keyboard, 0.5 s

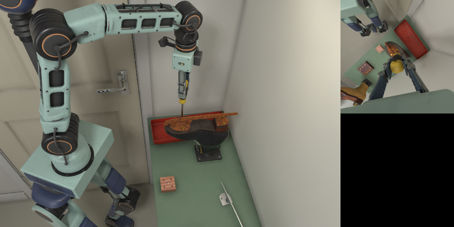R 47 699 708, 0 100 1, 29 -1 96, 32. Base. Camera 1891, 0 76 65, 100 0 0

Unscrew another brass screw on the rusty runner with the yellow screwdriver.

> w1 q11 x32
